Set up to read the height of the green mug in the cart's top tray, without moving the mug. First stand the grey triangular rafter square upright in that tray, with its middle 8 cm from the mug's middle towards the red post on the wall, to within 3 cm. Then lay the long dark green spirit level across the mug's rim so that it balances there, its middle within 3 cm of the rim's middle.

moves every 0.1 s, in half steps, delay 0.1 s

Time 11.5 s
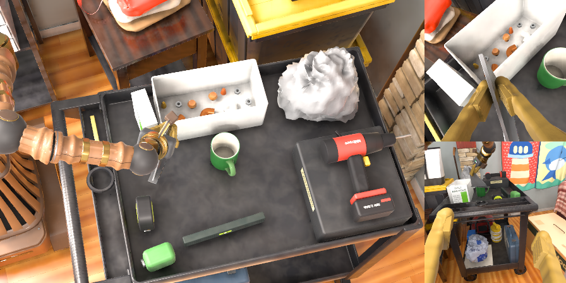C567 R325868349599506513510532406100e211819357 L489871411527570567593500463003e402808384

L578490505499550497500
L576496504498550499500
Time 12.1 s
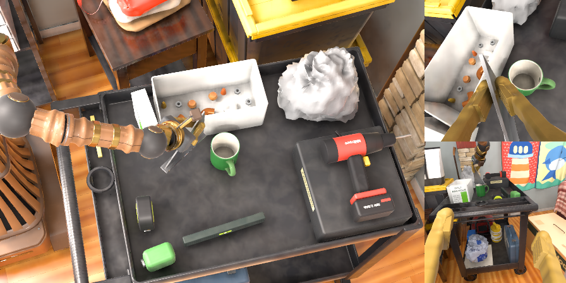C567 R325868349599506513510532406100e211819357 L508869412551570551571500429003e408802391

L576500504500550500500
L576498504498550499500
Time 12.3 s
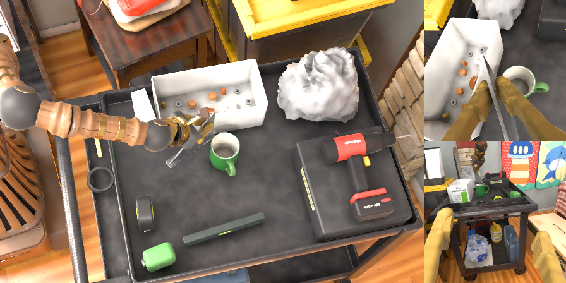C567 R325868349599506513510532406100e211819357 L515869412558570542558500418003e414799397

L576498504498552499500
L574498503498552499500
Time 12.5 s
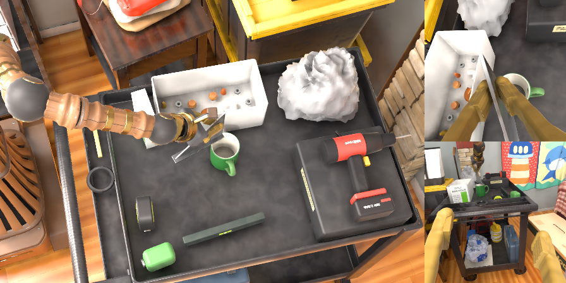C567 R325868349599506513510532406100e211819357 L521869412563570534546501411003e418797402

L574498503498550499500
L574498503498550499500
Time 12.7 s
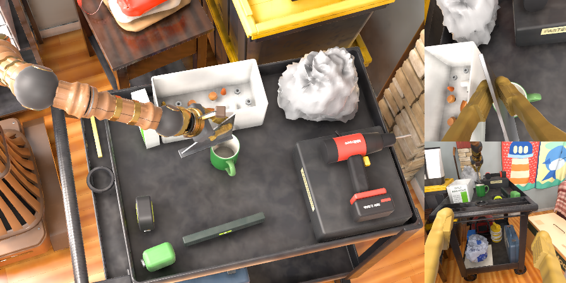C567 R325868349599506513510532406100e211819357 L526869412566570527537500407003e420796406

L574496503499550497500
L573496505498550499500
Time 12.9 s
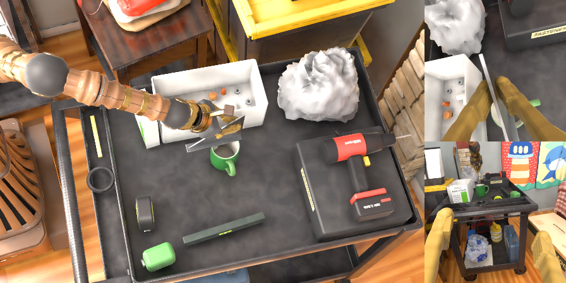C567 R325868349599506513510532406100e211819357 L532869412569570518524500403003e425795413

L573498505498552499500
L572498502498552499500
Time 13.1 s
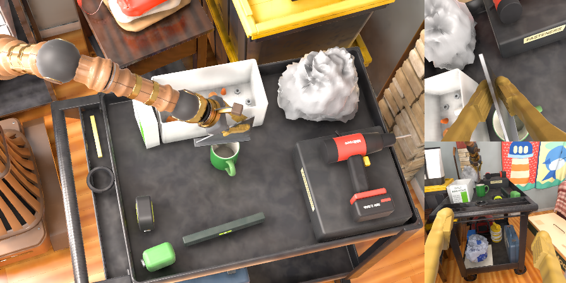C567 R325868349599506513510532406100e211819357 L538869412571570508511500401003e431795421

L572498502498552499500
L570500503498550499500
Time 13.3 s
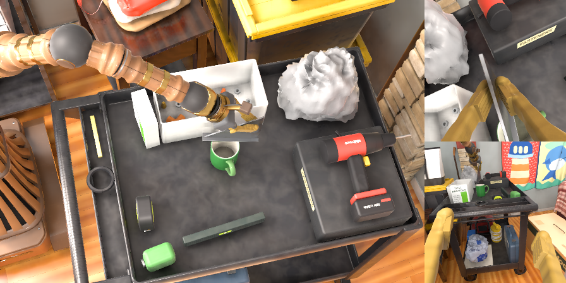C567 R325868349599506513510532406100e211819357 L545869412571570496494500400003e439799437

L566502506498548499500
L554510508498542499500e565614576
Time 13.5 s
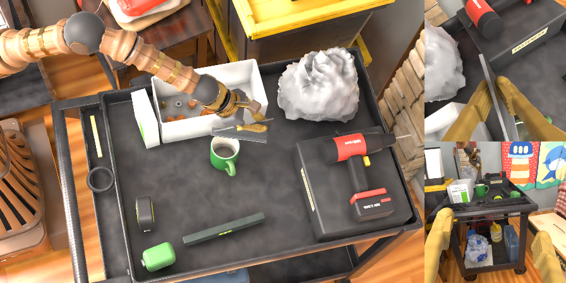C567 R325868349599506513510532406100e211819357 L551870411570570486480500402003e445805447

L538518503498534499500e557620561
L527522509498526499500e549626555
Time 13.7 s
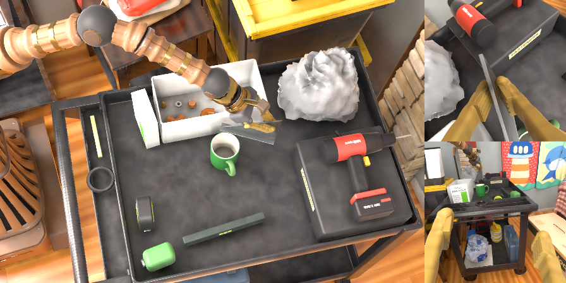C567 R326868349599506513510532406100e210819357 L555871411567570478469500405003e449813454

L519514516e535604533
L509506522e522570513
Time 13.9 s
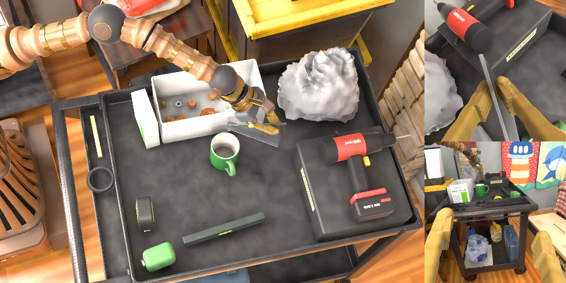C567 R325868349599507513510532406100e210819358 L557872411566571474463500407003e451818457

hold
hold
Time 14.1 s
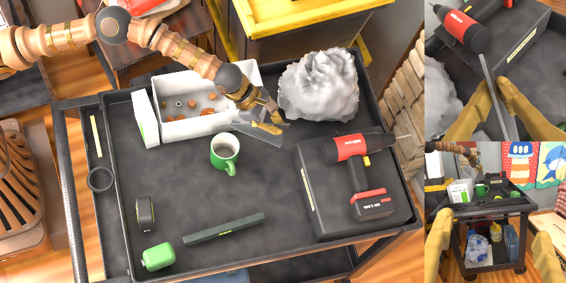C567 R326868349599507513510532406100e211819357 L559874412565570472460499408003e453825461

hold
hold
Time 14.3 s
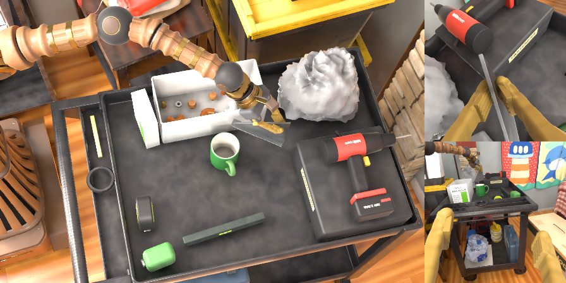C567 R325868349599507513510532406100e211819357 L560874412565570471460499408003e454827462

L488514510501498498500
L490538511
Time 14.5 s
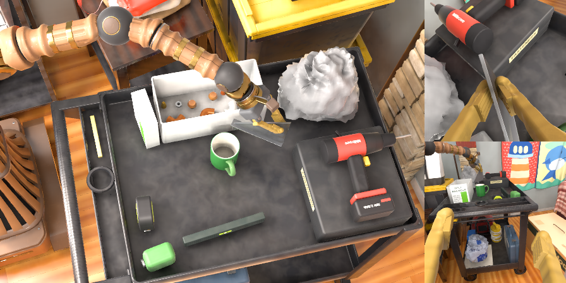C567 R326868349599507513510532406100e211819357 L560874412565570471460499408003e454827462

L490572511501496498500
L492594512500496500500
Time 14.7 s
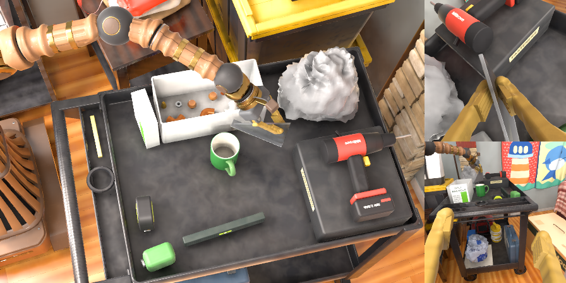C567 R325868349599506513510532406100e211819357 L560877413566570472461500408003e454828462

L490602511500496500500
L489596513
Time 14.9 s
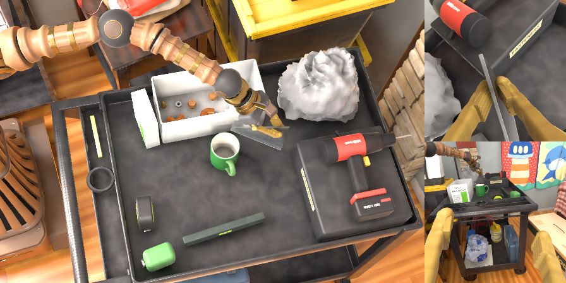C567 R325868349599507513510532406100e210819357 L560883412566570473462500408003e454830461

L488576510
L488556510
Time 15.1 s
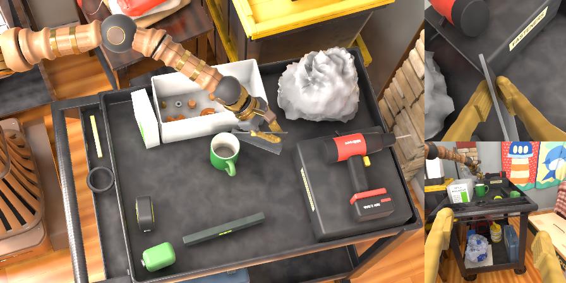C567 R325868349599507513510532406100e210819357 L560892413566570473463500407003e455833460

L489536508
L489522508
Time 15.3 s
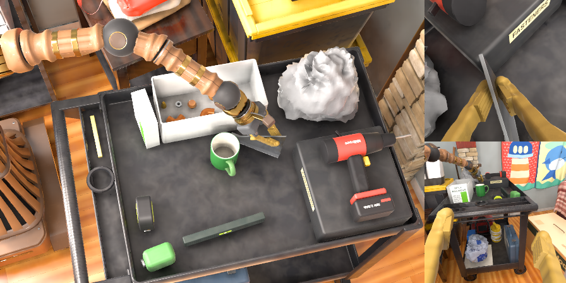C567 R326868349599507513510532406100e210819357 L560899413566570474463500407003e456837459

L489510508
hold
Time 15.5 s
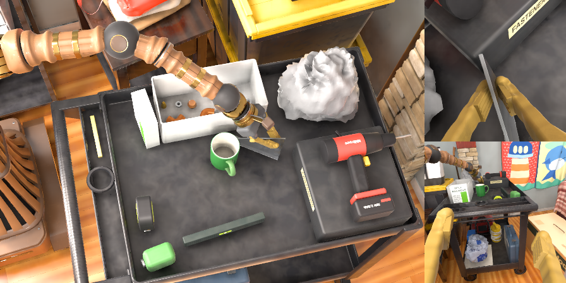C567 R325868349599507513510532406100e210819357 L560901413566570473463500407003e456838458

hold
hold
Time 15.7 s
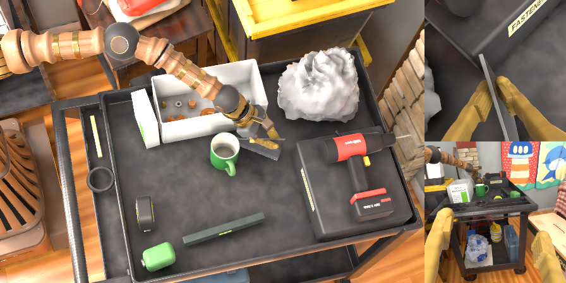C567 R325868349599506513510532406100e211819357 L560901413567570473463500407003e456838458

hold
L489494508500500500516
hold
